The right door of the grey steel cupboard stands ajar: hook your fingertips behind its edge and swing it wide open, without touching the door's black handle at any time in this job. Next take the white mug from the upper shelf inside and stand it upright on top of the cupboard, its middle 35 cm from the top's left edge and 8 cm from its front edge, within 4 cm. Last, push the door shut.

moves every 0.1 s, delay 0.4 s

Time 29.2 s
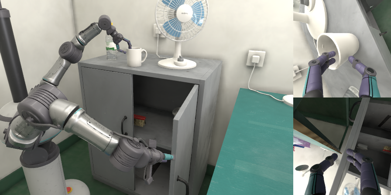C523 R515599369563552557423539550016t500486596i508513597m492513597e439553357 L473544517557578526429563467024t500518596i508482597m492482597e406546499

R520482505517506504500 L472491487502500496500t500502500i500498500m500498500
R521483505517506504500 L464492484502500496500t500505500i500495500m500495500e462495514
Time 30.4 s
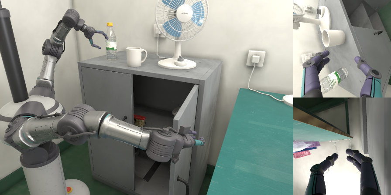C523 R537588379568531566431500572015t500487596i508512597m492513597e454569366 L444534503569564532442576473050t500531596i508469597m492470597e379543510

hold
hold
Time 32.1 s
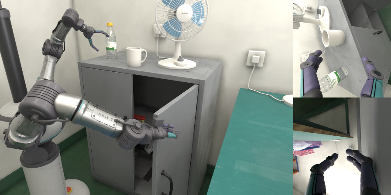C523 R518588389575530559439500579015t500487596i508513597m492513597e438551360 L444534503569565532442576473075t500543596i508457597m492458597e379543511

R463500541500493500500e486470554
R466501543500490500500e489479549
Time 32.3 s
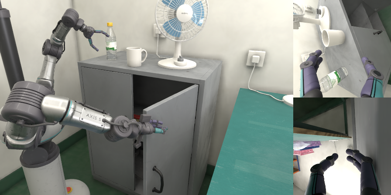C523 R509588396576530558439500579015t500487596i508513597m492513597e432550354 L444534503569565532442576473075t500543596i508457597m492458597e379543511

R469501545500489500500e492487539
R474500548500489501500e495493533
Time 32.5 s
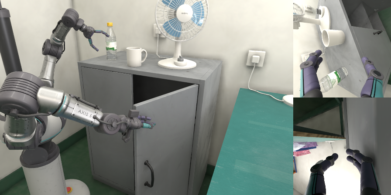C523 R500588404574531560437500578015t500487596i508513597m492513597e427545357 L444534503569565532442576473075t500543596i508457597m492458597e379543511

R477500550500490500500e496496531
R481500551500490500500e498499531
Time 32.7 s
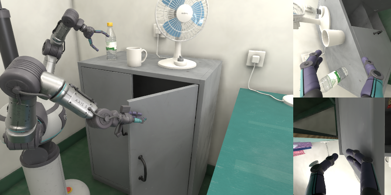C523 R492588413570531564433500574015t500487596i508513597m492513597e424538368 L444534503569565532442576473075t500543596i508457597m492458597e379543511

R484500551500491500500e500501532
R489499549500493500500
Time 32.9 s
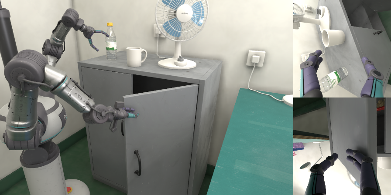C523 R486588423565531569427500568015t500487596i508513597m492513597e422535377 L444534503569565532442576473075t500543596i508457597m492458597e379543511

R492500546500494500500
R495500543501496500500
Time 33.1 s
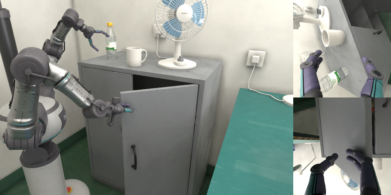C523 R481588434560531574422500563015t500487596i508513597m492513597e421534384 L444534503569565532442576473075t500543596i508457597m492458597e379543511

R498500540501497500500e504507522
R501500536500498500500e508508516
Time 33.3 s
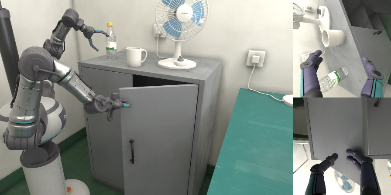C523 R478588444555531577418500558015t500487596i508513597m492513597e421534391 L444534503569565532442576473075t500543596i508457597m492458597e379543511

R502499533e510508513
R503499530e510508511
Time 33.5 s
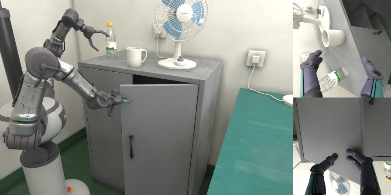C523 R477588454552531580416500555015t500487596i508513597m492513596e421535397 L444534503569565532442576473075t500543596i508457597m492458597e379543511

R503500526e509508510
R504500522e508508509
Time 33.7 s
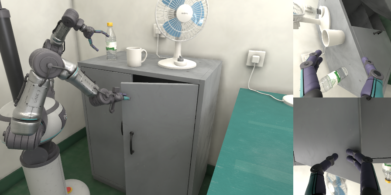C523 R476588463550531581415500553015t500487596i508513597m492513596e422537402 L444534503569565532442576473075t500543596i508457597m492458597e379543511

R504499519
R504499518
